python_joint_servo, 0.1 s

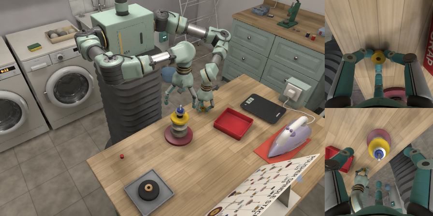R joints 98 11 -88 89 -121 116 27, 494 6 255, 0 0 -100, -98 -21 0, 125, tips 0 -70 147, 61 35 147, -61 35 147. L joints 70 48 -95 111 -137 92 64, 433 241 17, 0 0 -100, 89 45 0, 27, tips 0 21 145, 19 -11 146, -18 -11 145. Torso joints 476. Base. Camera 1085 -546 941, -59 44 -68, 60 80 0
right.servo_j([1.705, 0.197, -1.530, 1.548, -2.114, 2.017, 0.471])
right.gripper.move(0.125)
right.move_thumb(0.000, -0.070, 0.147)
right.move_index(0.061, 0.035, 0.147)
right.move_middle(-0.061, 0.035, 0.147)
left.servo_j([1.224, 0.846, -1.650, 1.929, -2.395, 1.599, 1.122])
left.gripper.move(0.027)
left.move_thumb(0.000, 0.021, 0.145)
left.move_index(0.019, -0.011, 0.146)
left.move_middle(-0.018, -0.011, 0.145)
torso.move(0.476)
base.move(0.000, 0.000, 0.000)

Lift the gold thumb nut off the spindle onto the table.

right.servo_j([1.704, 0.196, -1.529, 1.548, -2.115, 2.016, 0.474])
left.servo_j([1.216, 0.848, -1.650, 1.926, -2.399, 1.592, 1.125])
left.gripper.move(0.013)
left.move_thumb(0.000, -0.004, 0.131)
left.move_index(-0.014, 0.009, 0.121)
left.move_middle(0.016, 0.006, 0.121)
